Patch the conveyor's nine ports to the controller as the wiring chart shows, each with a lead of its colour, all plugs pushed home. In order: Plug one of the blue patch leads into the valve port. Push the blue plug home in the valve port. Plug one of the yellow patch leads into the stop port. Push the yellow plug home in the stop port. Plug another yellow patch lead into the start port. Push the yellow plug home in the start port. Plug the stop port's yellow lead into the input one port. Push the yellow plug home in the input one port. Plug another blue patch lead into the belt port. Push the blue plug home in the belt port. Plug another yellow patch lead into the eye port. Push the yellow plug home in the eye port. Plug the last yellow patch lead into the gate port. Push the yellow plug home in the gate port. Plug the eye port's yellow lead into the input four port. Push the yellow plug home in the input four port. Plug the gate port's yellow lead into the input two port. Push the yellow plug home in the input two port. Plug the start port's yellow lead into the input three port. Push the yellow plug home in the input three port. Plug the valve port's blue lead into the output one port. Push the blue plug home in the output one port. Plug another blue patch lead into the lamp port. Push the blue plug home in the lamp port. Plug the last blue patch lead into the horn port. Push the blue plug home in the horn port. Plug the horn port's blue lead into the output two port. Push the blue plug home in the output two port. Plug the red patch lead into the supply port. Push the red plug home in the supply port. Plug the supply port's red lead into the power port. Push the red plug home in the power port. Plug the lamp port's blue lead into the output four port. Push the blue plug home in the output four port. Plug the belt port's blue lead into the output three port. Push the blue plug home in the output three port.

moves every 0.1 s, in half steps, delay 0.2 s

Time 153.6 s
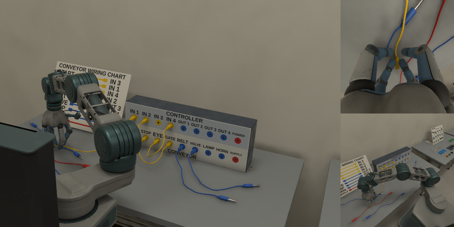C523 R387701628500600500422500437026t500474657i527500658m500519659r481500659e427619571

hold
hold
hold
hold
R531476496
R559456490
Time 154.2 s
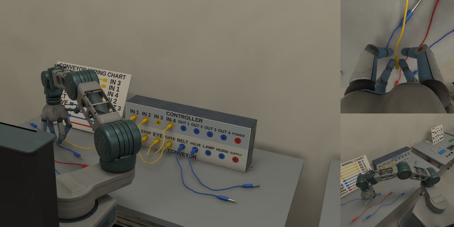C523 R387696628500600500422500437026t500474657i527500658m500519659r481500659e428616570

R570450486501512502500
R565456485500526500500
R566458487500540500500e545474472
R574456486500550500500e546474470
R589450484498562501500e555470466
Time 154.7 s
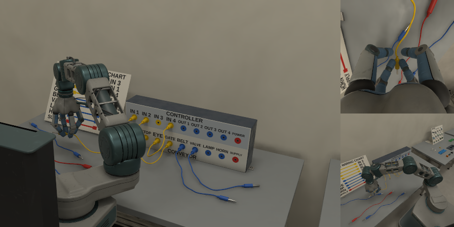C523 R401686625500600501415500447026t500474657i527500658m500519659r481500659e437609564

R597444483497570499500e556464463
R604446480497574499500e555470461
R606450479498576501500
R613458479500576500500
R617470479497576499500
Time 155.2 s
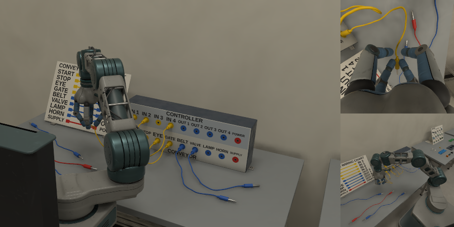C523 R426672620500600501400500506026t500474657i527500658m500519659r481500659e451601554

R617482479498576501500
R620492480500576500500
R615500480499572498500
R606504484497568499500e542504480
R591508494498558501500
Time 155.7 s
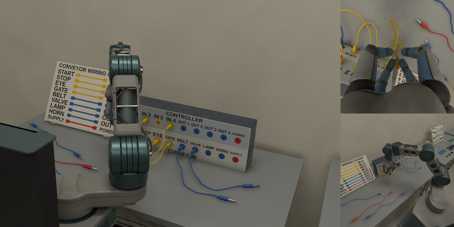C523 R457667615500600501428499569026t500474657i527500658m500519659r481500659e466595544

R578512504500548500500
R563520517500532500500
R552524526500520500500
R540526533
R527522534
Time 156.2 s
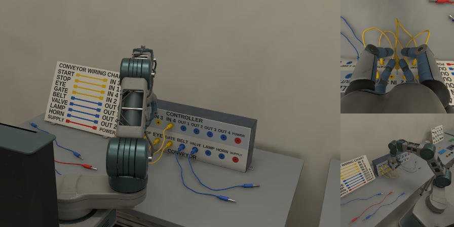C523 R478670615499600500464500593026t500474657i527500658m500519659r481500659e475597543

R514514522
hold
hold
hold
R504506500499504498500
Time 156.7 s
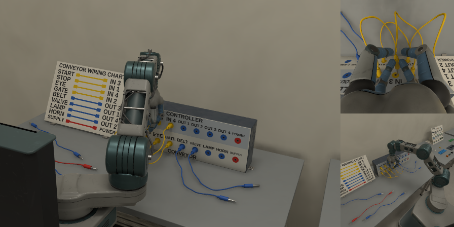C523 R483674621499600500466500594026t500474657i527500658m500519659r481500659e478601549

R511510500499506498500
R510508504
R508504510
R505500511
R505500511
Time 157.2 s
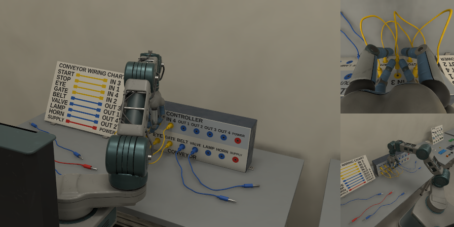C523 R485675621500600500468500595026t500474657i527500658m500519659r481500659e478601550

R505500511
R504500509
R504502509
R504502509
R505500513
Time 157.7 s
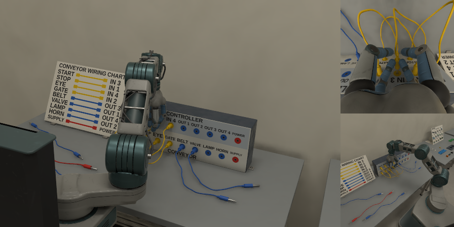C523 R486676624500600500468500595026t500474657i527500658m500519659r481500659e478602553

R507498517502502499500
hold
hold
R502500504
hold
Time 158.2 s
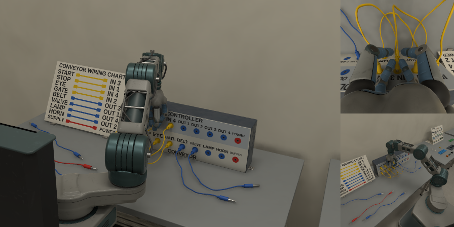C523 R487676626500600500469500595026t500474657i527500658m500518659r481500659e478604555

Rm500498499r502500499
R501500502m500499500r501500500
R500502500504500498500t500499500i501500500m500501500r499500500
R498508494515498494500t500496500i504500500m500503500r498500500
R496514491529496486500t500496500m500504499r496500499e482482432
R496514491536496483500t500499500i501500500
R498508494534496483500t500502500i499500500
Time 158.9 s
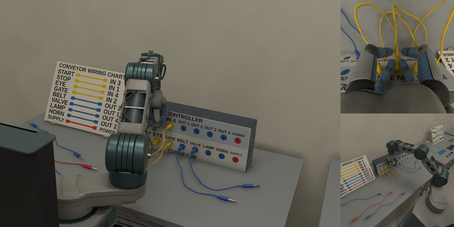C523 R487676626503600507468494595031t500471657i529500658m500521659r479500659e477601548

R499502498521498489500t500502500m500501500
R500500500
Rm500503500r497500500
Rm500507500r494500500
Rt500506500i494500500m500492499r508500499
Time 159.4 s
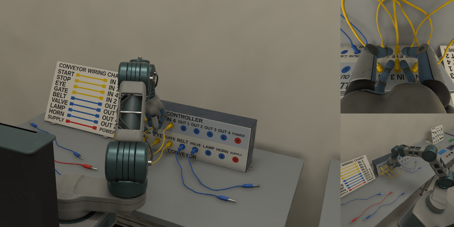C523 R487678625513596526465480591033t500472657i529500658m500524659r476500659e474599539

Rt500512500i488500500m500492499r508500499
Rt500512500i488500500
Rt500505500i494500500m500498499r501500499
Ri498500499m500496498r504500498
R500500500t500505497i493500496m500488495r512500495
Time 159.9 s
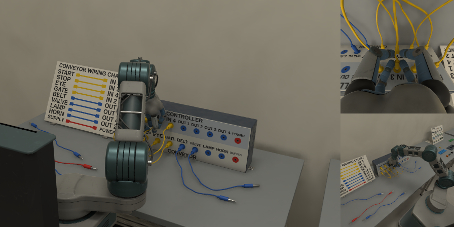C523 R487678626513596526465480591020t500482658i519500658m500522659r478500659e474599539

R501500502t500511494i484500491m500479490r521500490
R502500506t500516491i477500486m500470484r529500484
R503498507t500517490i477500484m500467479r533500480
R506498510t500515491
R508500514t500514492i478500486m500468480
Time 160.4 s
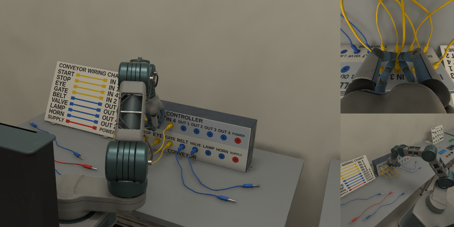C523 R487678626513596526465480591011t500489654i510500654m500519658r481500658e474599539

R510500518
R510500520t500513492i479500486r531500481
R507500517m500469481
hold
Ri480500487r530500482
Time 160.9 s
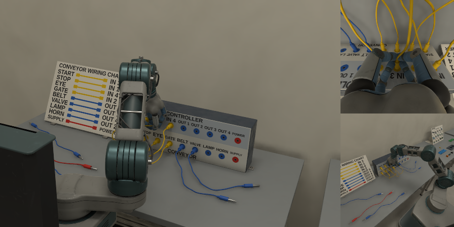C523 R488678628513596526465480591011t500489654i510500654m500519658r481500658e474599541

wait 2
R507500512
R509500516
R509500516
R507500517
hold
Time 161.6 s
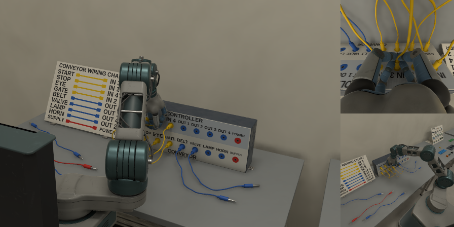C523 R489678629513596526465480591011t500489654i510500654m500519658r481500658e475600542

R506498515503500501500
hold
hold
R503500507t500512493i480500487m500470482
R500500500t500504496i489500493m500479488r520500488
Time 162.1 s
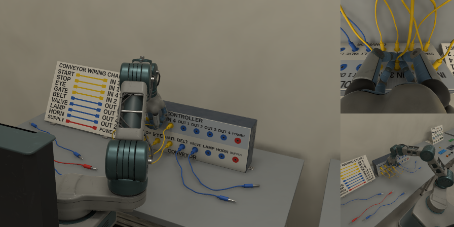C523 R489678629512596526465480591011t500489654i510500654m500519658r481500658e475600542

R497500497t500490501i508500500m500498496r502500496
R497500497t500481503i521500504m500512500r488500500
R498498496t500479503i523500504m500514500r487500500
Rt500486502i516500503m500514501r487500501
Rt500495501m500506501r494500501
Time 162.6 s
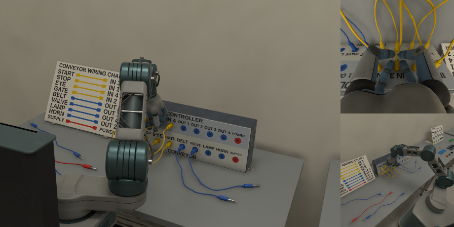C523 R488678628512596527465479591031t500475656i522500656m500525657r475500657e475599541

Ri502500500m500501500r499500500
Rt500505500i495500500m500494500r505500500
R499500498t500506500
Rt500506500i495500500m500494500r505500500
R497500499t500503499i496500499m500496499r504500499
R497500497t500508497i487500495m500487495r513500495
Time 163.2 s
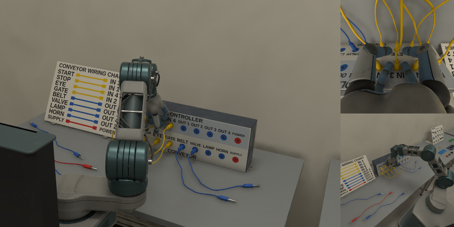C523 R488678628512596527465479591040t500471658i530500658m500530658r470500657e475599541

R488490477t500501500i499500500m500499500r502500500
R478476453t500498501
R469456431r496500502
R472446423e485462424
R513456427496512502500e499472435
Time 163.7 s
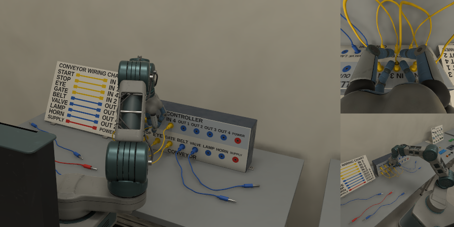C523 R486676623512596527465479591030t500475657i524500656m500524657r476500656e473596536

R560472436493524503500e515484459
R599488447490530506500e532498478
R617496453490532506500
R623500452492532506500
R623500452492530506500
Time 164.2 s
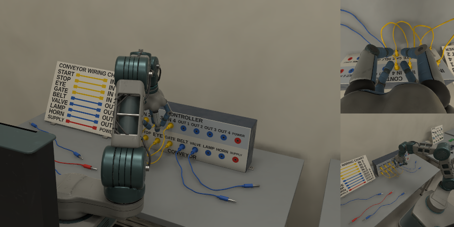C523 R494666605514597522478481596034t500473657i526500657m500526657r474500657e475590521

R622500451492530506500
R621502453492532506500
R620512454494532507500e554524505
R620522454494532507500e561536511
R618534455494532507500
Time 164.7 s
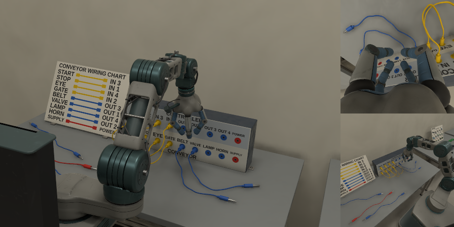C523 R526666592513599511507488599034t500473657i526500657m500526657r474500657e487592521

R614544456496530506500
R608558459497530508500
R605562460497530508500
R601562462497530508500
R594558465498528505500e564564512
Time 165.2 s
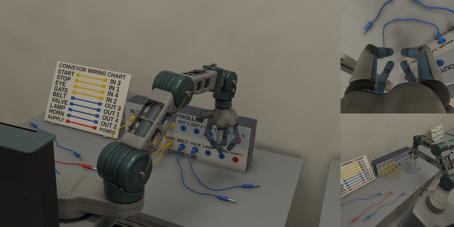C523 R556676580507600503536495593034t500473657i526500657m500526657r474500657e505602524

R582552468500524504500
R567542474500520504500
R538524486
R512508497499504498500
hold
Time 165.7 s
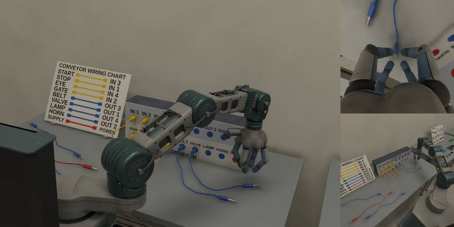C523 R579690571500600500557500582034t500473657i526500657m500526657r474500657e522618528

hold
hold
hold
hold
R501498502
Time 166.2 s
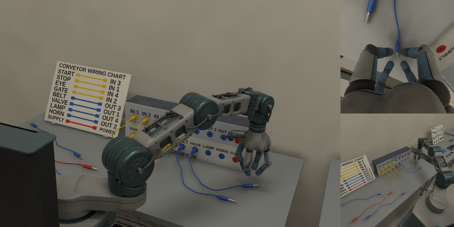C523 R581692570500600500559500581034t500473657i526500657m500526657r474500657e523619528

hold
R499500503
hold
hold
R481526497501502502500
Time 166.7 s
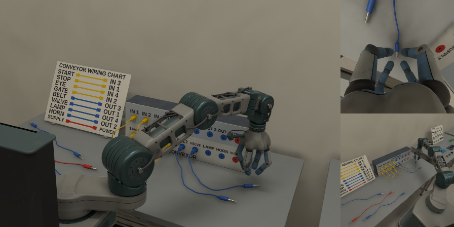C523 R581691570501600500559500581034t500473657i526500657m500526657r474500657e523619528

R463554494501506502500
R463562494
R475554497500504500500
R488544498
R495534498
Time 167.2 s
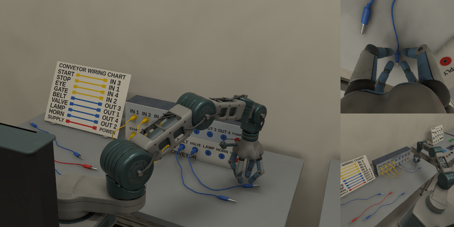C523 R575702570500600500561500579034t500473657i526500657m500526657r474500657e521618526

R499518498
hold
hold
hold
hold
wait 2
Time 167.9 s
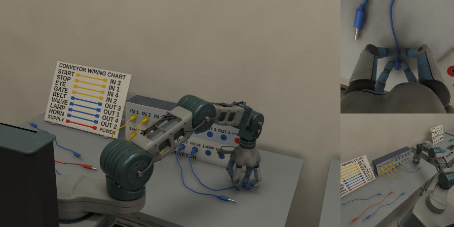C523 R574707569500600500562500579034t500473657i526500657m500526657r474500657e521620526

hold
Rm500493501r507500501
hold
Rm500493500r507500500
Rm500492499r509500499
Rm500490498
R499502498m500489497r509500498
Rm500486494r512500496
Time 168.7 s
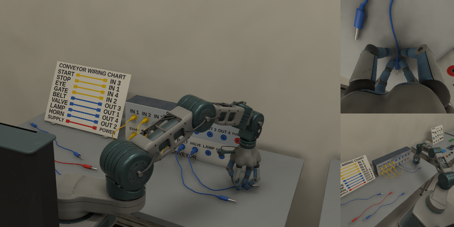C523 R574707569500600500562500579028t500473657i526500657m500520659r480500659e521620526

Rm500485493r515500494
Rr515500493
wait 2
R498498501
R498490501
R500476500e494496492
